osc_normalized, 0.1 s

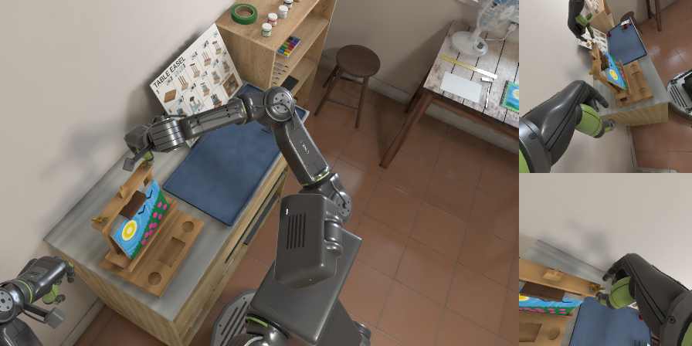R 546 -54 376, 3 -4 -100, 99 -17 4, 15, tips 15 26 125, 15 67 125, 7 43 74, -10 40 66, -22 39 60. L 471 310 375, -3 0 -100, -30 95 1, 15, tips 15 -26 124, 15 -68 125, 6 -44 74, -10 -40 66, -21 -39 59. Base. Camera 49 358 1276, 19 -51 -84, -87 -49 10

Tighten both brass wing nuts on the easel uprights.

[-0.005, -0.014, 0.011, -0.022, -0.026, 0.100, 0.70, 0.000, 0.000, 0.000, 0.000, 0.000, 0.000, 0.000, 0.000, 0.000, 0.000, 0.000, 0.000, 0.000, 0.000, 0.000, 0.045, -0.110, 0.021, -0.001, -0.027, -0.072, 0.69, 0.000, 0.000, 0.000, 0.000, 0.000, 0.000, 0.000, 0.000, 0.000, 0.000, 0.000, 0.000, 0.000, 0.000, 0.000, 0.000, 0.000, 0.000]
